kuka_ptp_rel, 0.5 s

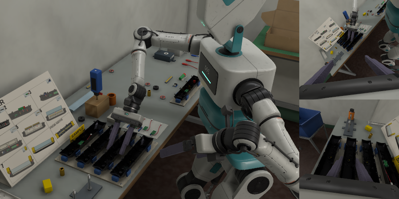R joints 93 31 -119 108 -139 28 59, 513 13 33, 44 55 -71, 78 -63 0, 50. L joints -21 68 63 112 119 -97 117, 350 381 288, 41 -62 -67, -91 -24 -34, 128. Torso joints 326. Base. Camera 641 1219 1009, -18 -84 -52, -98 20 3

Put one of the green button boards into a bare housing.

R: PTP_REL {A1 -0.62, A2 0.44, A3 0.40, A4 0.24, A5 -1.04, A6 0.11, A7 0.31}
R: GRIP(66.5)
